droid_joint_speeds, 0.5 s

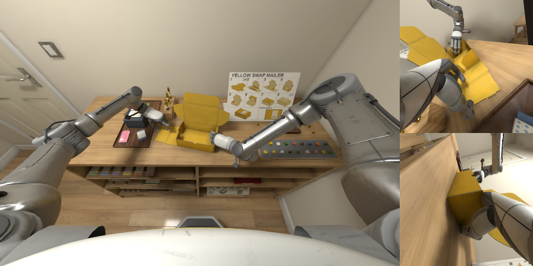R joints 78 42 -124 115 141 57 -93, 588 -93 20, 73 8 -68, 20 92 33, 12, tips 16 35 134, 23 62 133, 6 64 136, -11 69 132. L joints 49 43 -47 68 110 -76 -84, 653 232 35, -2 -15 -99, 21 97 -15, 34, tips 14 -16 125, 17 -85 126, 7 -47 81, -11 -44 71. Torso joints 835. Base. Head 0 52. Camera 129 0 666, 61 0 -79, 0 -100 0

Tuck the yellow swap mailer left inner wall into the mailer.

[0.00, 0.00, 0.00, 0.00, 0.00, 0.00, 0.00, 0.90, 0.000, 0.000, 0.000, 0.000, 0.000, 0.000, 0.003, 0.002, -0.002, 0.000, 0.000, 0.000, -0.01, -0.08, -0.01, -0.11, -0.03, -0.01, -0.07, 0.67, 0.000, 0.000, 0.000, 0.000, 0.000, 0.000, 0.000, 0.000, 0.000, 0.000, 0.000, 0.000, 0.000, 0.000, 0.000, 0.000, 0.00, 0.00]
